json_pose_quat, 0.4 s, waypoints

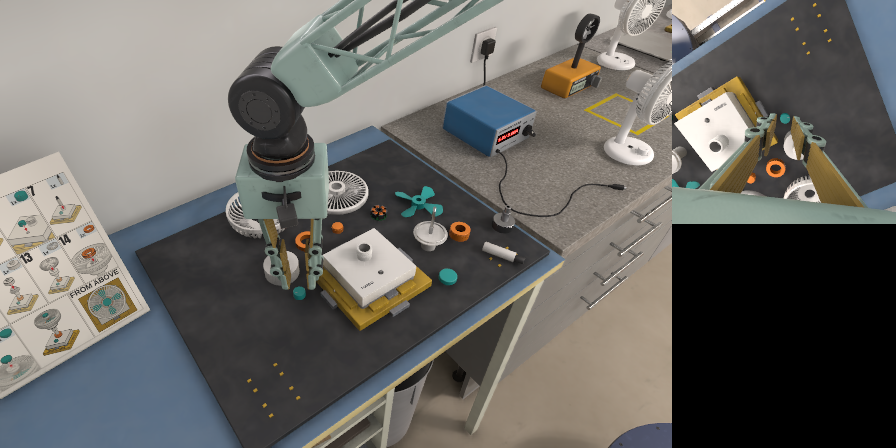R 613 -710 69, -2 1 -100, 81 -59 -2, 31. Camera 850 -235 689, -40 -60 -69, -82 57 -2
{"arm": {"position": [0.613, -0.710, 0.069], "rotation": [0.007, -0.892, -0.452, 0.006], "gripper": 0.031}}

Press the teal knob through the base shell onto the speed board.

{"arm": {"position": [0.615, -0.710, 0.065], "rotation": [-0.001, -0.891, -0.454, -0.003]}}
